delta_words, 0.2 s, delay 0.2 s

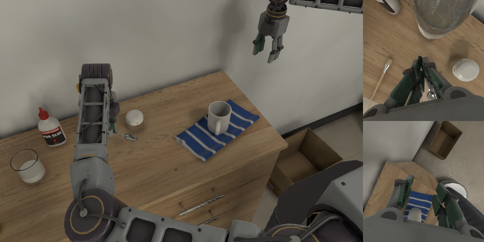R 303 649 909, 0 100 0, 67 0 -74, 55. L -253 758 642, -9 100 4, 30 -1 95, 8. Camera 1707, -1 75 66, 100 1 0

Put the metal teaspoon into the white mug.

R right 1 L right 77 up 71 away 23 tipaway 6 cw 3 tipleft 14 close 2
